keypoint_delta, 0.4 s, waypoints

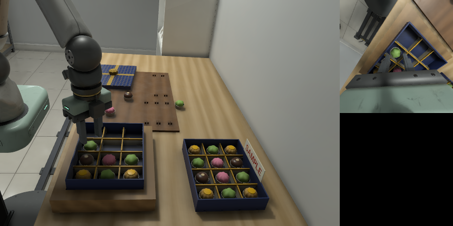R -172 438 571, 0 100 0, 64 0 77, 36. Base. Camera 528, 4 52 85, 100 -8 0

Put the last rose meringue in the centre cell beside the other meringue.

R503481646500499501500499501 B500500500
